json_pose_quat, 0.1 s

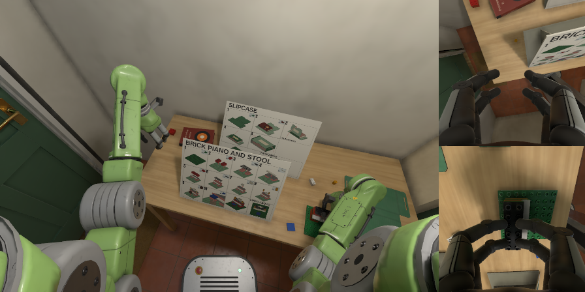R 325 -446 64, 0 0 -100, -95 32 0, 11, tips 18 -14 131, 18 14 131, -18 14 131, -18 -14 131. L 520 237 306, 0 0 -100, -49 -87 0, 41, tips 19 28 146, 18 -29 147, -18 -28 146, -18 28 146. Base. Head 0 55. Camera 103 0 863, 57 0 -82, 0 -100 0
{"right": {"position": [0.325, -0.446, 0.064], "rotation": [0.001, -0.582, 0.813, -0.002], "gripper": 0.011, "thumb": [0.018, -0.014, 0.131], "index": [0.018, 0.014, 0.131], "middle": [-0.018, 0.014, 0.131], "ring": [-0.018, -0.014, 0.131]}, "left": {"position": [0.520, 0.237, 0.306], "rotation": [0.002, -0.967, 0.253, 0.000], "gripper": 0.041, "thumb": [0.019, 0.028, 0.146], "index": [0.018, -0.029, 0.147], "middle": [-0.018, -0.028, 0.146], "ring": [-0.018, 0.028, 0.146]}, "base": [0.000, 0.000, 0.000], "head": [0.000, 0.961]}

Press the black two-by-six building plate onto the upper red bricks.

{"right": {"position": [0.325, -0.443, 0.064], "rotation": [0.000, -0.582, 0.814, -0.001], "gripper": 0.012, "index": [0.018, 0.015, 0.132], "middle": [-0.018, 0.017, 0.133], "ring": [-0.018, -0.016, 0.132]}, "left": {"index": [0.018, -0.029, 0.146]}, "head": [0.002, 0.960]}
